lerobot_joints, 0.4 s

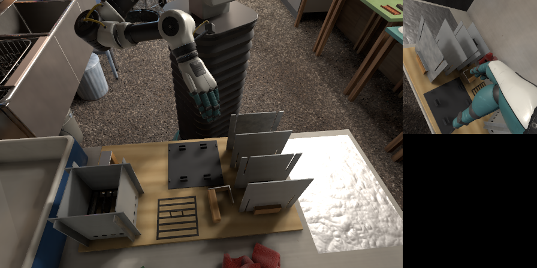R joints -13 61 141 35 -76 40, 370 -311 247, 0 -3 -100, 100 6 0, 96, tips 15 -12 123, 21 106 124, 4 106 125, -13 107 122, -28 104 102. Torso joints 457. Base. Camera 769 -594 710, -52 35 -78, 57 82 0
{"j1.pos": -13.5, "j2.pos": 60.5, "j3.pos": 141.4, "j4.pos": 35.5, "j5.pos": -75.8, "j6.pos": 40.3, "grip.pos": 100, "thumb_x.pos": 14.9, "thumb_y.pos": -12.0, "thumb_z.pos": 123.1, "index_x.pos": 21.1, "index_y.pos": 105.6, "index_z.pos": 124.2, "middle_x.pos": 3.9, "middle_y.pos": 106.3, "middle_z.pos": 125.3, "ring_x.pos": -12.5, "ring_y.pos": 106.7, "ring_z.pos": 121.6, "little_x.pos": -28.1, "little_y.pos": 104.4, "little_z.pos": 102.2, "t1.pos": 456.6, "forward.pos": 0.0, "left.pos": 0.0, "turn_left.pos": 0.0}

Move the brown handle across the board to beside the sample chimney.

{"j1.pos": -10.7, "j2.pos": 60.2, "j3.pos": 135.9, "j4.pos": 40.0, "j5.pos": -71.0, "j6.pos": 22.9, "grip.pos": 100, "thumb_x.pos": 14.9, "thumb_y.pos": -12.0, "thumb_z.pos": 123.1, "index_x.pos": 21.1, "index_y.pos": 105.6, "index_z.pos": 124.3, "middle_x.pos": 3.9, "middle_y.pos": 106.3, "middle_z.pos": 125.3, "ring_x.pos": -12.6, "ring_y.pos": 106.7, "ring_z.pos": 121.6, "little_x.pos": -28.1, "little_y.pos": 104.3, "little_z.pos": 102.2, "t1.pos": 456.6, "forward.pos": 0.0, "left.pos": 0.1, "turn_left.pos": 0.0}
